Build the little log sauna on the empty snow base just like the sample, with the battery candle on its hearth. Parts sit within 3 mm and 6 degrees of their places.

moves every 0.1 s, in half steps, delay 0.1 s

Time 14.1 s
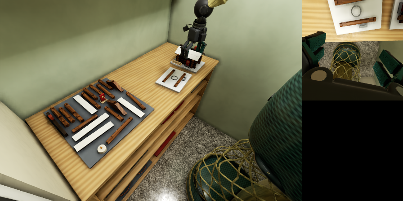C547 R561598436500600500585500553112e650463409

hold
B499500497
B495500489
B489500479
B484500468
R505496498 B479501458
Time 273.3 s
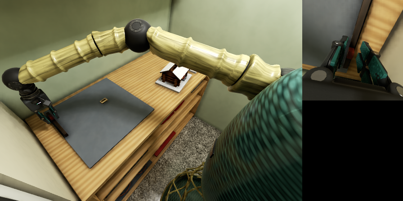C547 R377642353501600499436500423031e489553382

hold
hold
R502510501500500500494
R504518500
R503520499502502501500
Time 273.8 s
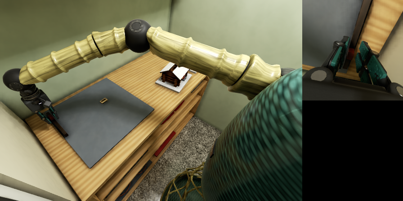C547 R377644353500600499436500423025e489553383

R500516500
R498510499500500500500
hold
hold
R501500498500500500491
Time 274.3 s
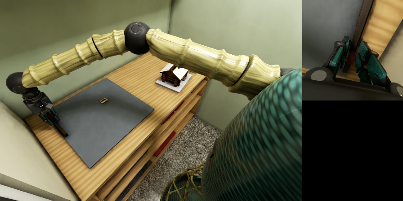C547 R377646353500600500435500424025e489555382

hold
hold
hold
R502498501500500500492
hold
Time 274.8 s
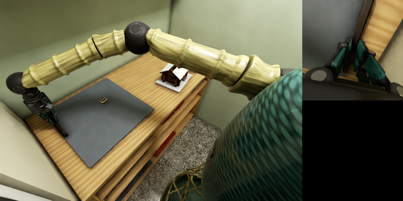C547 R377647353500600500435500424014e489555382

hold
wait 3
R502486501
R509474505500502500500
R531468518500508500500
R557470534500514500500e543458565
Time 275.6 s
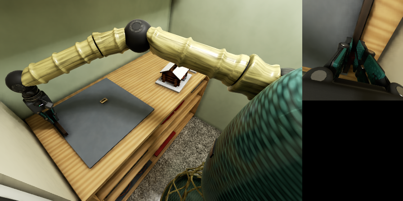C547 R378644353500600500435500424013e490552383

R576474549498518499500
R586478556496520498500
R590480556498522499500
R591480554499522497500e570454573
R592480557499520497500e572460569
